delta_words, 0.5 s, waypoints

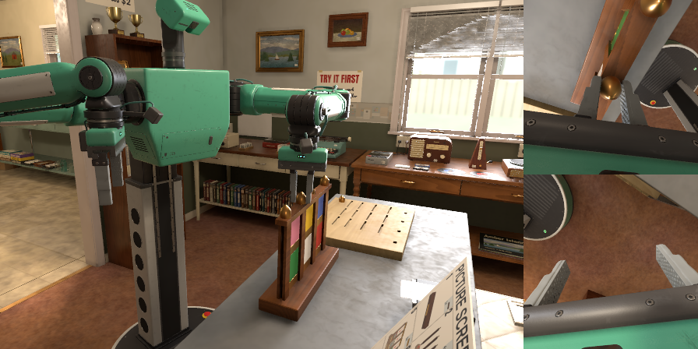R -289 206 671, 0 100 0, 20 0 -98, 110. L 99 273 834, 0 100 0, -97 0 23, 25. Base. Camera 527, 0 25 97, 100 -1 0

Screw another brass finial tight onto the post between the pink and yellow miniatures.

R down 1 L down 1 away 1 cw 65 close 25 B500500500
